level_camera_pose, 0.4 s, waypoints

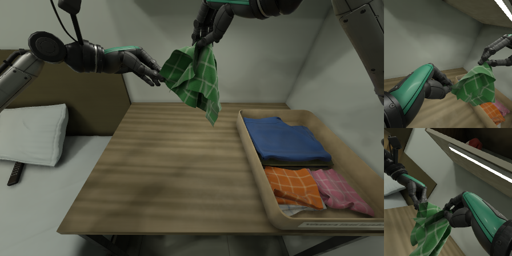R 25 80 387, -36 86 36, -49 -50 72, 0, tips 19 52 120, 24 62 127, 4 47 122, -12 49 122, -27 50 109. L -85 156 397, 82 57 -8, -20 14 -97, 0, tips 13 -47 123, 22 -51 126, 4 -51 125, -13 -47 122, -27 -49 109. Base. Head 0 32. Camera 1284, 0 65 76, 100 0 0
R506520347464586536451450572000t500500500i500500500m500500500r500500500l500500500 L479539349582557492480514403000t500500500i500500500m500500500r500500500l500500500 B500500500 E500500

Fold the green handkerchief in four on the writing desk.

Rt501522486i495473489m500498499 L477533350568574502481520404000t507467480i497522489m501511495l500499500
